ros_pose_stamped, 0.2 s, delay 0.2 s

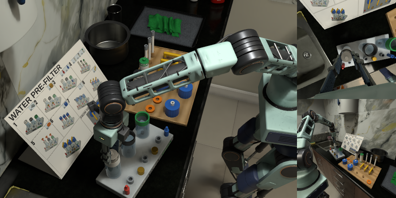R 584 334 160, 9 -3 -100, -32 -95 0, 38. Base. Camera 370 883 1082, 11 -65 -75, -98 -17 0
pose: {position: {x: 0.5838, y: 0.3337, z: 0.1599}, orientation: {x: 0.985, y: -0.163, z: 0.046, w: 0.009}}
gripper: {position: 0.0381}
base: {forward: 0.0000, left: 0.0000, turn_left: 0.000}

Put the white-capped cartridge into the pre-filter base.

pose: {position: {x: 0.5839, y: 0.3337, z: 0.1589}, orientation: {x: 0.985, y: -0.163, z: 0.046, w: 0.009}}
gripper: {position: 0.0543}
